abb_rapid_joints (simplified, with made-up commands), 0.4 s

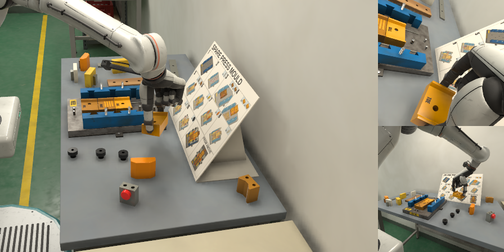R joints 35 31 78 10 93 -135, 614 -231 125, 2 0 -100, 49 87 1, 50, tips 21 17 177, 22 114 178, 9 64 89, -14 60 80, -31 59 73. Torso joints 468. Base. Camera 409 -1280 750, 24 82 -52, 97 -25 6
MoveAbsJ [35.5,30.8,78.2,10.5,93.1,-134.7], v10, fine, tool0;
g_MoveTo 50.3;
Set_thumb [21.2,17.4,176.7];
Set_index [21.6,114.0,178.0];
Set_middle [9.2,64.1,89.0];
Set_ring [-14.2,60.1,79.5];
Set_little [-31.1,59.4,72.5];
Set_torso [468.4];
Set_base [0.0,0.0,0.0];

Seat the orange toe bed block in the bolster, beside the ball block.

MoveAbsJ [24.2,26.3,85.2,9.0,95.2,-140.6], v400, fine, tool0;
g_MoveTo 34.9;
Set_thumb [23.2,50.0,171.7];
Set_index [24.2,81.2,172.0];
Set_middle [9.2,64.2,89.0];
Set_ring [-14.4,60.5,79.0];
Set_little [-30.5,59.3,72.5];
Set_base [0.0,0.1,0.0];
